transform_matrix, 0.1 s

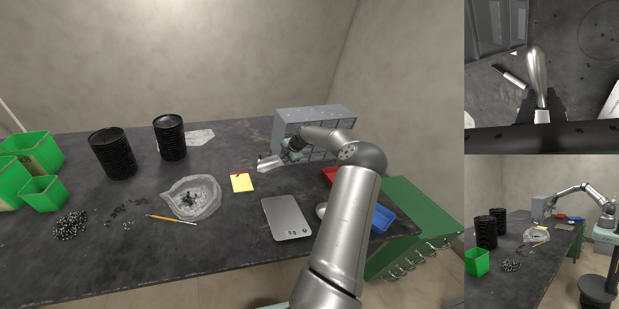R 704 -245 139, 32 16 -93, -91 -20 -35, 17. Base. Camera 17 136 790, 76 -13 -64, -17 -99 0
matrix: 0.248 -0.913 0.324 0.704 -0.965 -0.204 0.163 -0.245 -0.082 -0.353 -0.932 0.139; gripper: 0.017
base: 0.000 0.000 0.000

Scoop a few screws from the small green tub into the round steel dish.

matrix: 0.245 -0.923 0.297 0.693 -0.966 -0.208 0.151 -0.200 -0.077 -0.324 -0.943 0.176; gripper: 0.000
